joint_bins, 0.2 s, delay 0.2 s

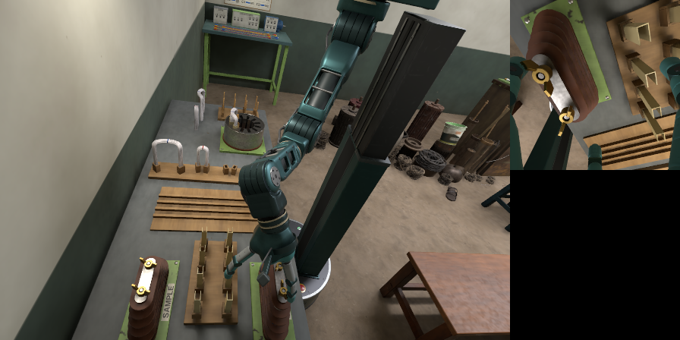R joints -68 44 59 38 -89 112, 223 532 148, 0 0 -100, 76 -65 0, 148, tips 0 -85 153, 73 42 152, -73 42 153. Torso joints 760. Base. Camera 299 848 699, -2 -77 -64, -98 -10 16

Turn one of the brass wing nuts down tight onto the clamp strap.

134 125 134 129 122 126 255 128 128 128 128 128 128 128 128 128 128 128 128 128
